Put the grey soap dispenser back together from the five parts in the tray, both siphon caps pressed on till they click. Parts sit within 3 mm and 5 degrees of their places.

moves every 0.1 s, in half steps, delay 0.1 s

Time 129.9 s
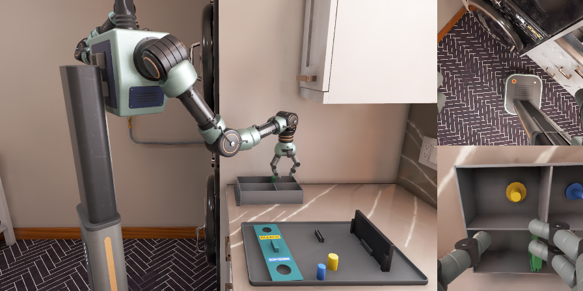C516 R572605516509599507401510494038t500472646i512527647m488527647e502558466 L416489578531594513561491422126t500575645i512426647m488426647e339478597

R560496379504492445500
R560494382496494456500
R558496383490496467500
R560496382483500477500
R560494382475502486500
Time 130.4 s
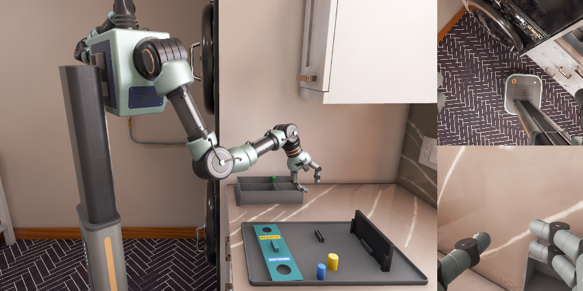C516 R589604485550586509415551488038t500472646i512527647m488527647e496564433 L416489577531594513561491422126t500575645i512426647m488426647e339478597

R558494380468506493500
R555494381465512501500
R554492379461516508500
R554490379460518512500
R549494391462516512500
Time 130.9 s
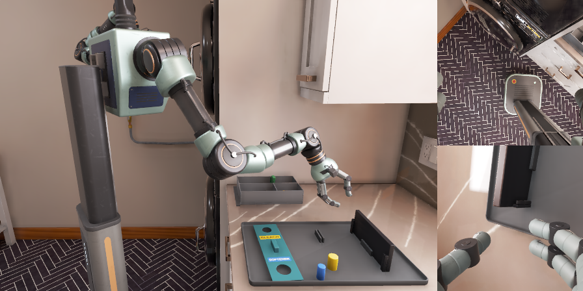C516 R604602453553583482416549479038t500472646i512527647m488527647e505556422 L416489577531594513561491422126t500575645i512426647m488426647e339478597

R541498403467514510500
R528504429475510507500
R516508455485506505500
R505508483
R500504494499502499500
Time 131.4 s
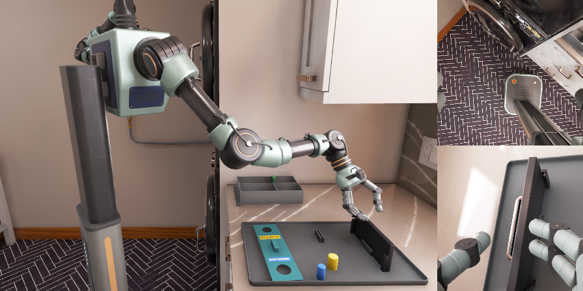C516 R613601430543579456410536478038t500472646i512527647m488527647e515551426 L417489577531594513561491422126t500575645i512426647m488426647e339478597

hold
hold
hold
hold
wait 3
R500514497t500505500i500495500m500495500
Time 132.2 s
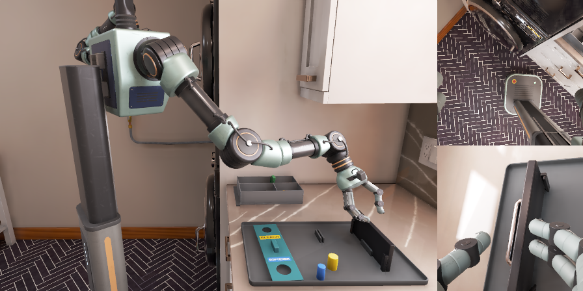C516 R614602430543579456410537478038t500472646i512527647m488527647e515551427 L417489577531594513561491422126t500575645i512426647m488426647e339478597

R498526493
R498536490499500499500t500505500i500495500m500495500
R499540489t500505500i500495500m500495500
R501536490t500505500i500495500m500495500
R501526493t500505500i500495500m500495500
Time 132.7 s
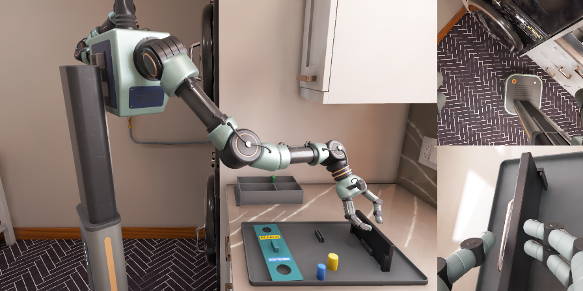C516 R614609428543578455410537478026t500478646i512521647m488521647e515551428 L417489577531594513561491422126t500575645i512426647m488426647e339478597

R498514496t500505500i500495500m500495500
Rt500505500i500495500m500495500
Rt500505500i500495500m500495500
Rt500505500i500495500m500495500
Rt500504499i500496499m500497499
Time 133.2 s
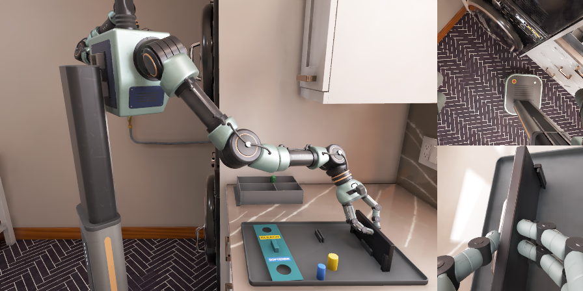C516 R614612427543578455410537478013t500485646i512515647m488515647e515552429 L416489577531594513561491422126t500575645i512426647m488426647e339478597

Rt500514493i500489495m500489495
R501498499t500523487i500482491m500482491
R501484499t500525486i500480491m500480491
R499466501500502500500i500480491m500480491
R489452509504510501500
R476448521511524502500
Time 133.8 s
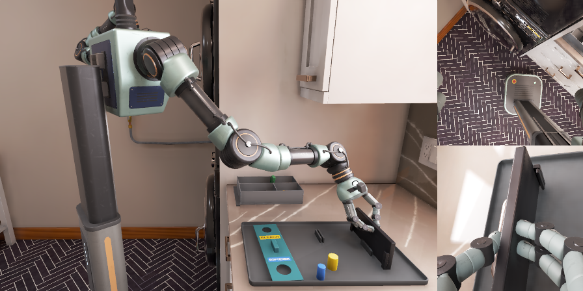C516 R614609427542579455409536479009t500487645i512513646m488513646e515551428 L417489577531594513561491422126t500575645i512426647m488426647e339478597

R453452538523550507500
R431462554532572512500t500520489i500479490m500480490
R416468567539586513500
R413476570541592515500
R412482572542596513500
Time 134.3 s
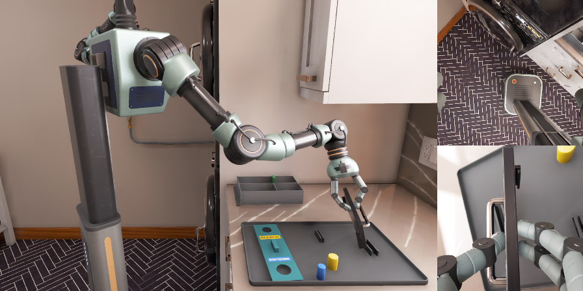C516 R600598438515590460409529530006t500490643i512513646m488513646e518549430 L417489578531594513561491422126t500575645i512426647m488426647e339478597

R416488567539592513500
R416492567536590513500
R416494570532590515500t500519490m500479490
R415496574525588520500
R414496576518586524500
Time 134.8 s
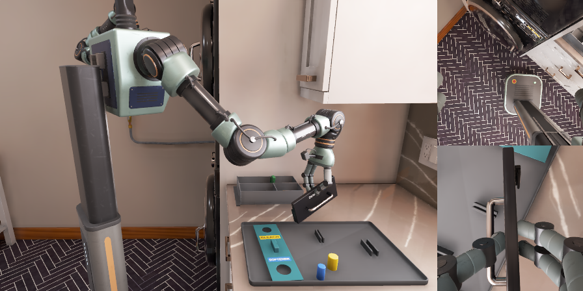C516 R577595457484598493461500592006t500490643i512513646m488513646e517548425 L417489577531594513561491422126t500575645i512426647m488426647e339478597

R409494585512586532500
R409494587506584535500
R408494595502582537500
R406494596498580533500
R407494599496580526500
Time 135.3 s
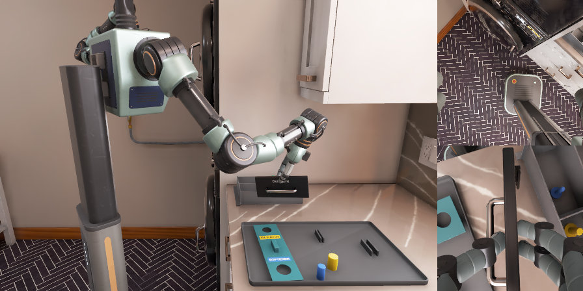C516 R554593480465591521536492593006t500490643i512513646m488513646e510554424 L417489577531594513561491422126t500575645i512426647m488426647e339478597

R405496600494580519500
R407498602494580516500
R408502600495580514500
R413506594498578514500
R428510581501568514500
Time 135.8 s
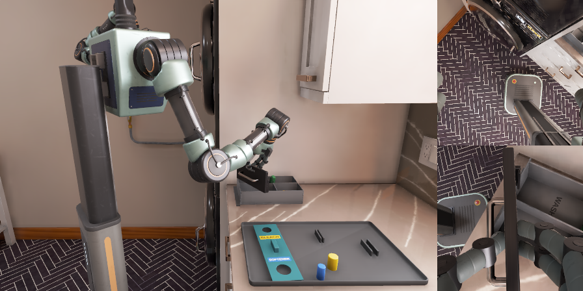C516 R531592506472587540588507546006t500490643i512513646m488513646e490566433 L416489577531594513561491422126t500575645i512426647m488426647e339478597

R453512552501546511500
R473512527500524508500t500518491i500478489
R489508509502510504500
hold
R500502497500500500500
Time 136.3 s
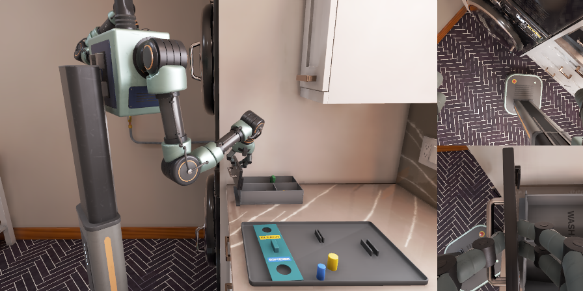C516 R519595520481585549598515511006t500490643i512513646m488513646e471571445 L416489578531594513561491422126t500575645i512426647m488426647e339478597

hold
hold
R495502485508506488500
R491502471514514478500
R488502471514514481500
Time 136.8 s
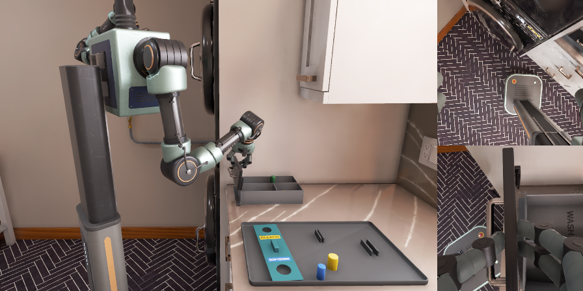C516 R519595519485585551599512510006t500489643i512513646m488513646e469571443 L416489578531594513561491422126t500575645i512426647m488426647e339478597

R492500482511508488500
R498510493
R501522499
R506522502
R509514502
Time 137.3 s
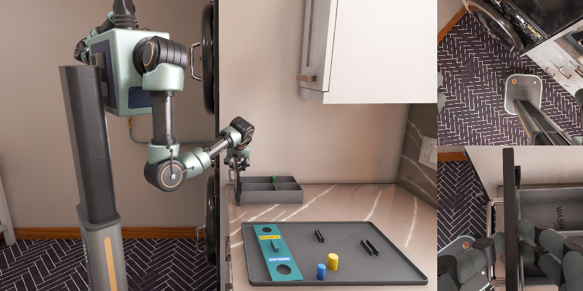C516 R518597515496582558600502504006t500489643i512513646m488513646e461570433 L416489577531594513561491422126t500575645i512426647m488426647e339478597

R506508508
R501506514499500499500t500518492m500479489
R499510516493500499500
R499520513487500499500
R499530510487500499500
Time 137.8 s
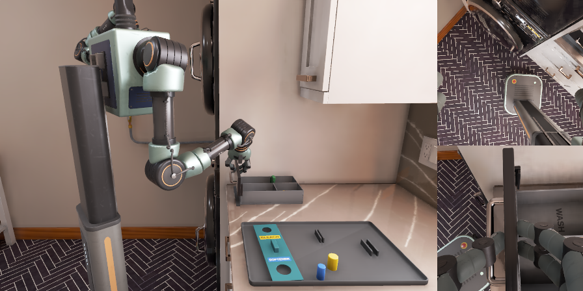C516 R519600518497583556600502504006t500489644i512512646m488512646e460571438 L416489577531594513561491422126t500575645i512426647m488426647e339478597

R498536506490500499500
R499544501
R499544499
R500532497
R500518497
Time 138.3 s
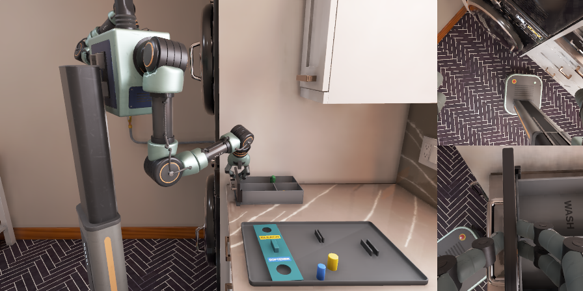C516 R519609519497587550600502504006t500489644i512512646m488512646e457571444 L416489578531594513561491422126t500575645i512426647m488426647e339478597

hold
R499506499
hold
hold
R500508497t500514494i500484492m500484493
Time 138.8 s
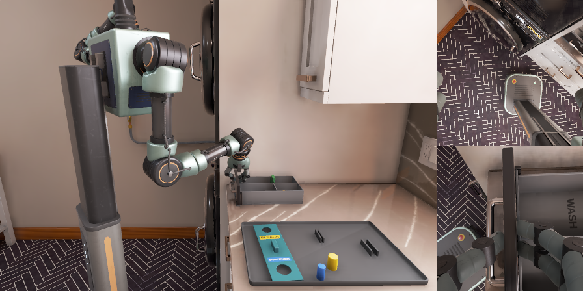C516 R519611519497586550600501504006t500489644i512512646m488512646e457571444 L416489577531594513561491422126t500575645i512426647m488426647e339478597

Rt500505498i500494498m500494498
Rt500499500i500501500m500501500
R500504497t500498500i500502500m500502500
R500492494t500497500i500503500m500504500
R500478492t500496500i500504500m500504500
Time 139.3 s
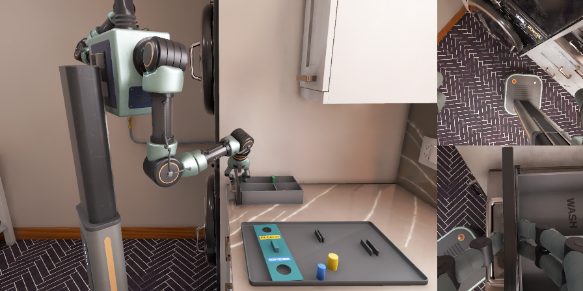C516 R519611519497587550600501504010t500486645i512514646m488514646e457571443 L416489578531594513561491422126t500575645i512426647m488426647e339478597

R503460487500500497500t500487500i500512500m500512500
R508448485502500494500t500487500i500512500m500512500
R517436483506498490500t500490500
R524428482508498485500t500495500
R529432483510498482500t500498501m500502501
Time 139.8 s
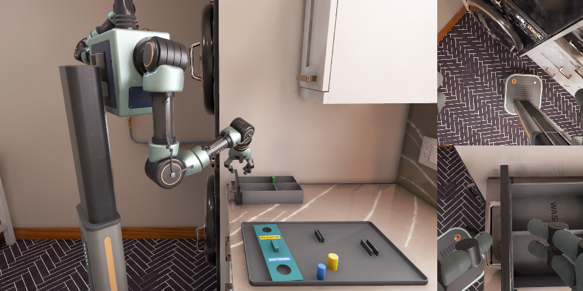C516 R522598516501585552600496504036t500473645i512526646m488526646e460571440 L416489578531594513561491422126t500575645i512426647m488426647e339478597

R525444487509498484500
R515468492506498490500
hold
hold
hold
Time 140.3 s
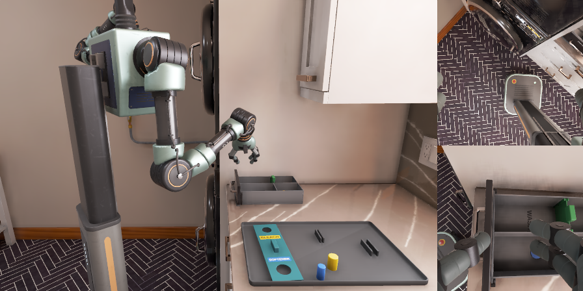C516 R526588514509582557599486505039t500471646i512527646m488528647e465570433 L416489577531594513561491422126t500575645i512426647m488426647e339478597

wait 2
R501502499
hold
R501502499
R500502497
hold
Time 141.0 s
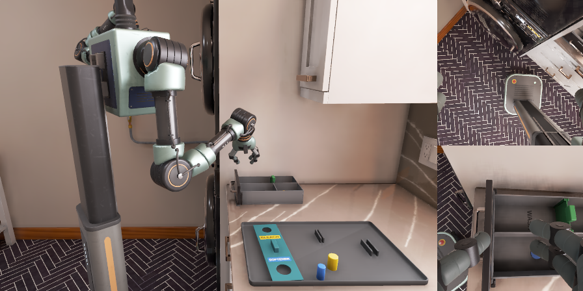C516 R526588514509582557599486505039t500471646i512527646m488528647e466570432 L416489578531594513561491422126t500575645i512426647m488426647e339478597

B499500500
B492505499
B480513497
B470520495
B470520495
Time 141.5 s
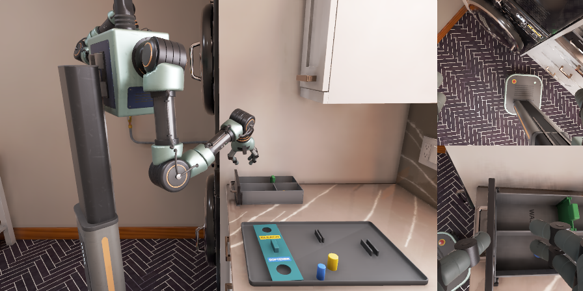C516 R524589513508582557599487505039t500471646i512527646m488528647e461570432 L415489577530595513561491421126t500575645i512426647m488426647e335478597

B480513497
hold
hold
R524512500
hold
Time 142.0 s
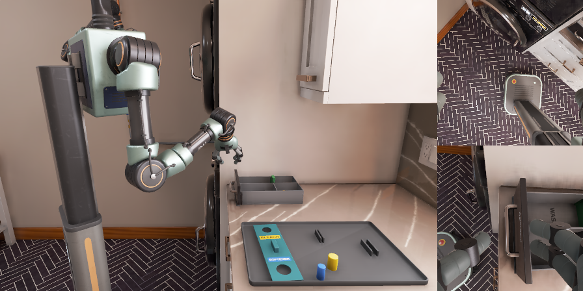C516 R511588511510582557599485504039t500471646i512527646m488528647e450570431 L402489576532594512560490421126t500575645i512426647m488426647e326478597

hold
hold
hold
hold
hold
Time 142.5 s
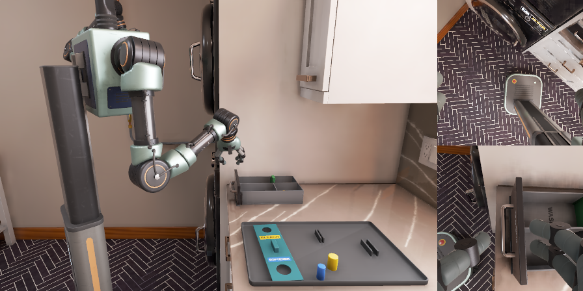C516 R512588511510582557599486504039t500471646i512527646m488528647e451570431 L402489577531594512560490421126t500575645i512426647m488426647e326478597

hold
R514508472494508495500
R529514443488516487500
R546522415482524481500
R557526400482530478500
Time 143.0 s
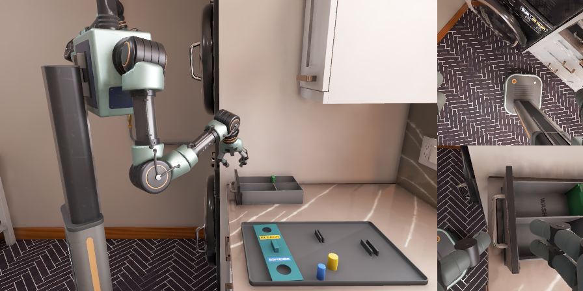C516 R516590506516584552598482499039t500471646i512527646m488528647e452569425 L403489577531594512560491421126t500575645i512426647m488426647e326478597

R562530394480530477500
R562530394480528477500
R559528395480528480500
R559528395479526484500
R558528393480526490500
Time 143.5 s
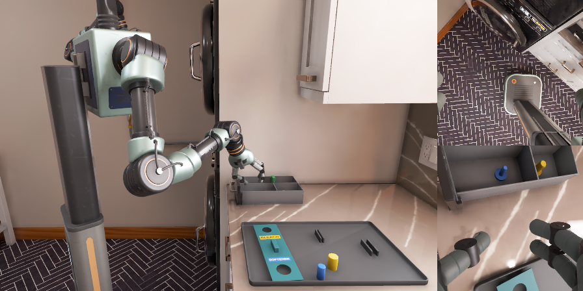C516 R532597479543585530590462479039t500471646i512527646m488528647e459558399 L404489576531594512560491421126t500575645i512426647m488426647e326478597

R559528392481524497500
R559528389482522505500
R559528389481522512500
R554526388484524521500
R552522388487526526500
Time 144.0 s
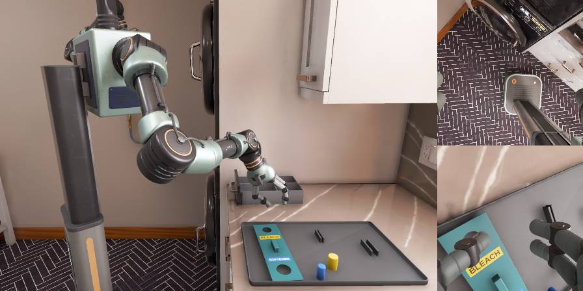C516 R548604450547588505585457468039t500471646i512527646m488528647e475539383 L404488576531594512560491421126t500575645i512426647m488426647e326478597

R551520382492528533500
R548520380496528537500
R545516377504528538500
R541516381508528536500
R535516392512526529500
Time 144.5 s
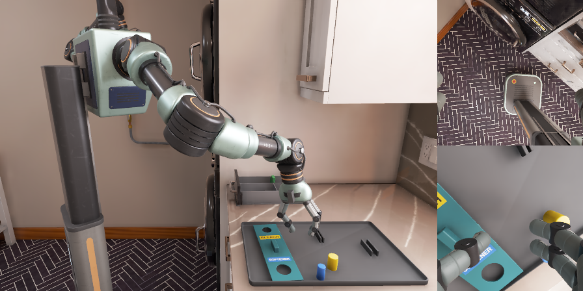C516 R561609418518598492584481449039t500471646i512527646m488528647e489524381 L404489576531594512560491421126t500575645i512426647m488426647e326478597

R526518408514522520500
R515516435509516511500
R506514466504508504500
R501510487501504501500
hold
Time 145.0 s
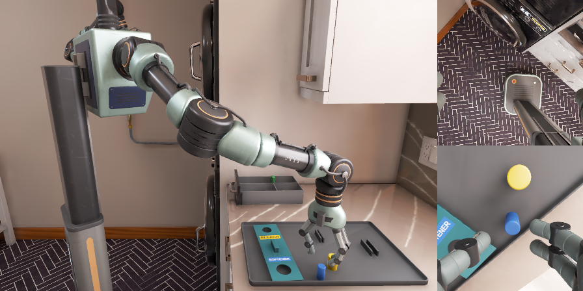C516 R567613398500600500576500435039t500471646i512527646m488528647e493527385 L404488576531594512560491421126t500575645i512426647m488426647e326478597

hold
hold
hold
hold
R497500500
hold
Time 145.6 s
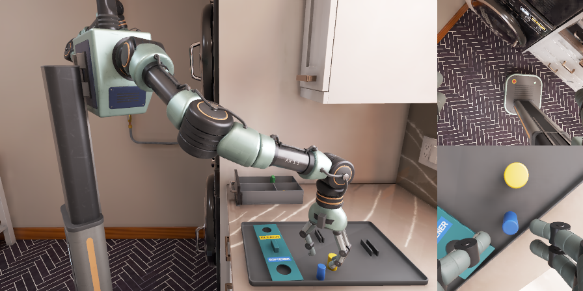C516 R567613398500600500575500434039t500471646i512527646m488528647e493528386 L404489576531594512560491421126t500575645i512426647m488426647e326478597

hold
hold
R499510501t500505500i500496500m500494500
R499522501
R497532503t500505500i500496500m500494500
R499534501t500505500i500496500m500494500
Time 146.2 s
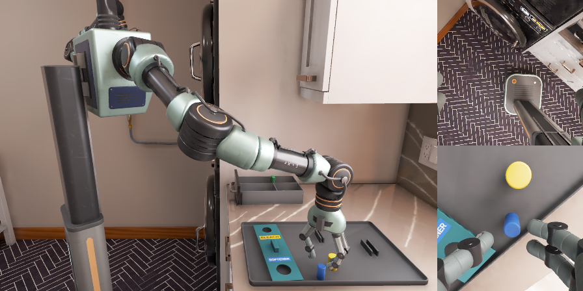C516 R567616398500600500575500434031t500475646i512524646m488523647e493529387 L404489576531594512560491421126t500575645i512426647m488426647e326478597

R497530500t500505500i500496500m500494500
R499524499t500505500i500496500m500494500
R500512500t500505500i500496500m500494499
R499506501500498500500t500505500i500496500m500494499
Rt500505500i500496500m500494500
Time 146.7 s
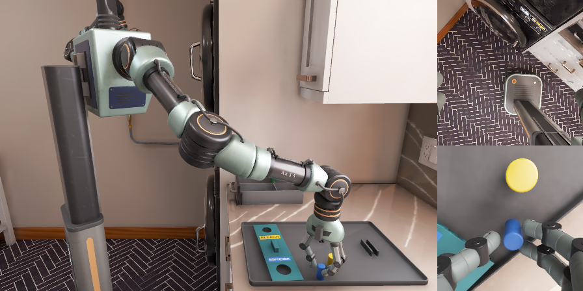C516 R567622398500600500575500434018t500482646i512519646m488515647e493535390 L404489576531594512560491421126t500575645i512426647m488426647e326478597

Rt500505500i500496500
Rt500500499i500496500m500501500
Rt500499499i500495500
R500498500t500504498i500499499m500496498
R500486503t500510497i500496498m500492497
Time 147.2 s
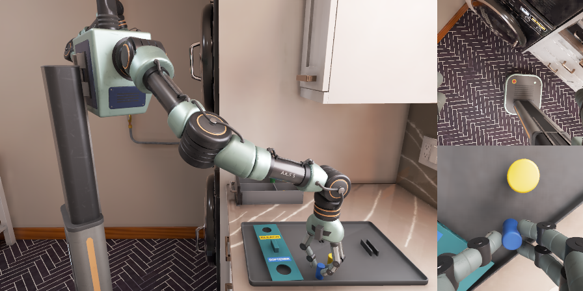C516 R566622399500600500576500435013t500484645i512515647m488514647e493535391 L404489576531594512560491421126t500575645i512426647m488426647e326478597

R498470511499498501500m500492498
R494462540500494503500t500508498
R489462573500490503500i500495498m500492498
R485470604500488503500t500509497i500493498m500491497
R480476624500486503500
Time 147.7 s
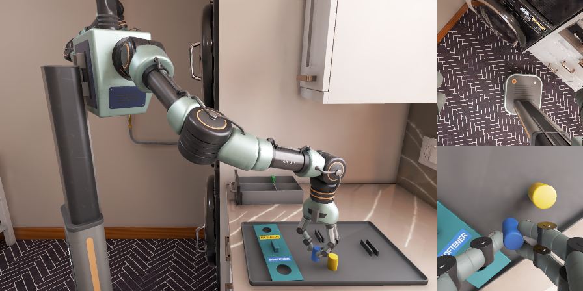C516 R565614409499600500579501439010t500486645i512515646m488512647e493532388 L404489576531594512560491421126t500575645i512426647m488426647e326478597

R479480634499484501500
R477484635500484500500
R477486635500484500500t500510496i500493497m500491496
R474486635500486500500m500490496
R474486635501486499500
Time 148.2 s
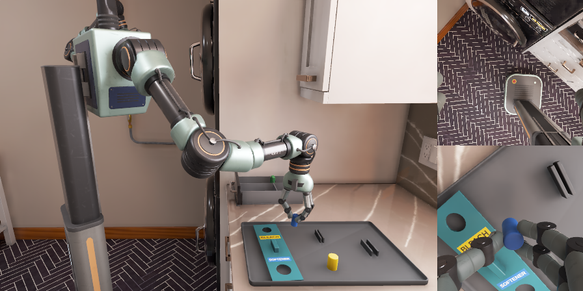C516 R559609444498600499587501451009t500487645i512515646m488512647e492546402 L404489576531594512560491421126t500575645i512426647m488426647e326478597

R471488635501486499500
R471488635503488500500
R471488632503490500500t500511495i500492497m500490496
R469490631501488499500
R469494628499488499500m500489496
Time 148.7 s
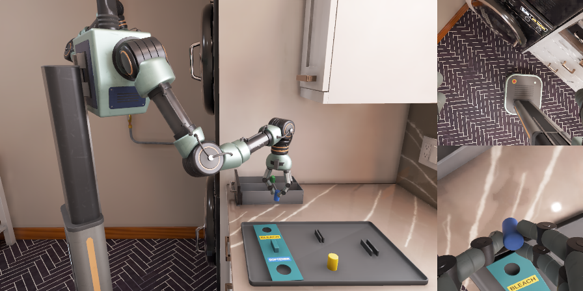C516 R552605479499600500592501460009t500487645i512515646m488512647e489560432 L404489577531594512560491421126t500575645i512426647m488426647e326478597

R472500622499490499500
R476506602501492499500
R481510569501494499500t500511495i500491497
R489512536m500488495
R497510513
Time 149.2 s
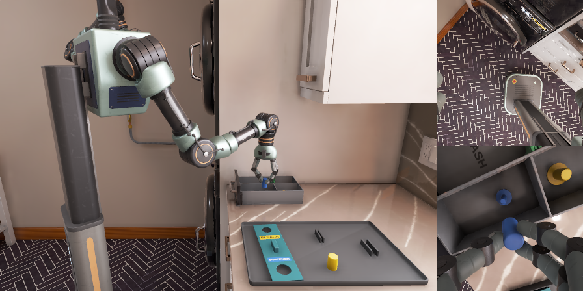C516 R546606505500600500595500468009t500487645i512515646m488512647e483562459 L404489577531594512560491421126t500575645i512426647m488426647e326478597

hold
hold
hold
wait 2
R498500496
R500500494
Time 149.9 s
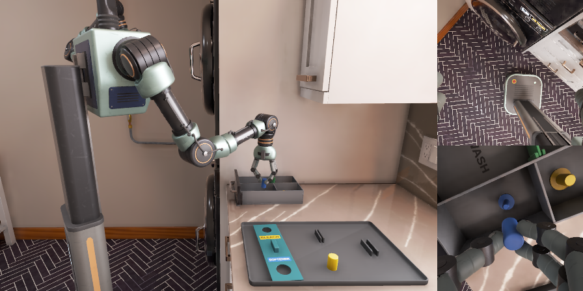C516 R546606506500600500595500468009t500487645i512515646m488511647e482562461 L404489577531594512560491421126t500575645i512426647m488426647e326478597

hold
hold
hold
R498508509496498496500
R495512517494498492500
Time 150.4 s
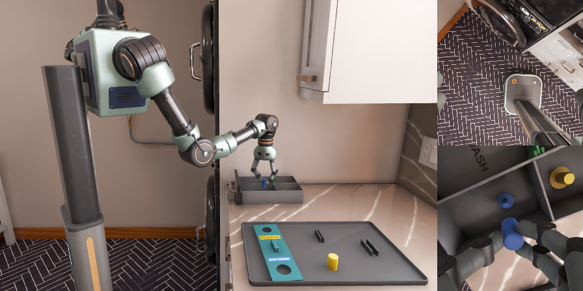C516 R546606506500600500595499468009t500487645i512515646m488511647e482562460 L404489577531594512560491421126t500575645i512426647m488426647e326478597

R496514523491500489500
R496514520491500489500
R497514516494500492500
R498514509497500495500
R499518501
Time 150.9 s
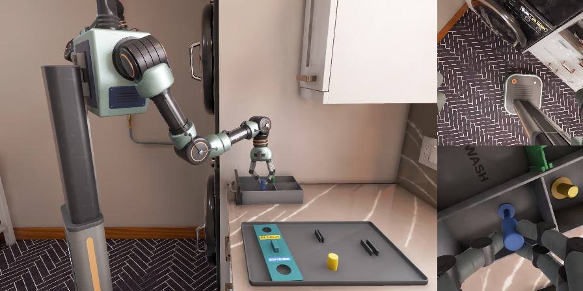C516 R545610511508599493594490468009t500487645i512515646m488511647e478562467 L404489577531594512560491421126t500575645i512426647m488426647e326478597

R499520499
R500522497
R499524499
R499530499
R499536499
